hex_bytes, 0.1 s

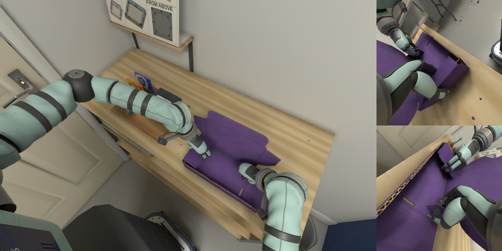R 165 621 186, 19 97 17, -67 0 75, 0, tips 15 32 90, 16 43 92, 6 37 53. L -4 612 274, -9 97 21, -82 -19 55, 33, tips 13 -22 103, 17 -69 105, 3 -67 104. Base. Camera 646, -5 84 54, 100 6 0

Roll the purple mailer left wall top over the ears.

800800800800800800FFF80080080080080080080080080080A80482A7B880A805FFF8008008008028157FE80080F808800800800
